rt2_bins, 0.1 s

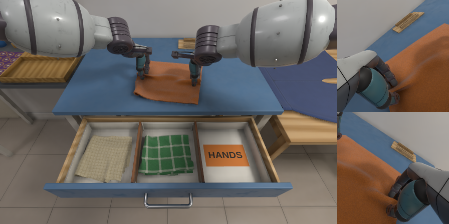R 803 -114 136, 1 -1 -100, 99 -13 1, 18, tips 21 38 153, 30 76 155, 6 77 154. L 849 113 137, 1 0 -100, -98 20 -1, 17, tips 21 -38 154, 30 -76 155, 6 -76 154. Base. Head 0 50. Camera 228 0 598, 64 0 -77, 0 -100 0

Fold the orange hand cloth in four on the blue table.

0 128 128 128 128 128 128 255 129 139 125 128 120 126 128 124 126 128 128 128 128 128 128 255 130 118 124 128 135 125 129 132 126 128 128 128 128 128
